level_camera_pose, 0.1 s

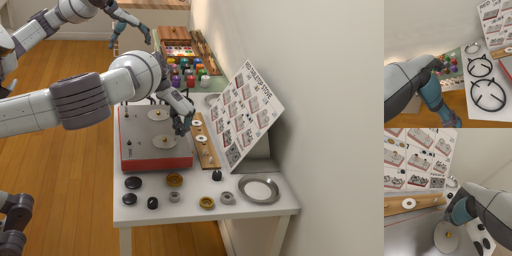R 13 733 1129, 0 100 0, 82 0 -57, 0, tips 21 51 153, 25 67 155, 9 54 88. L -228 599 1595, 1 100 0, -86 1 -50, 119, tips 22 29 142, 30 -145 144, 6 -145 145. Base. Camera 843, 4 53 84, 100 -8 0
R503683532500600500582500443000t500500500i500500500m500500500 L443650649501600500414501450119t500500500i500500500m500500500 B500500500

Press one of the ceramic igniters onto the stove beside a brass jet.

Rt500504499i501496499m500500497 Lt500501500i500500499
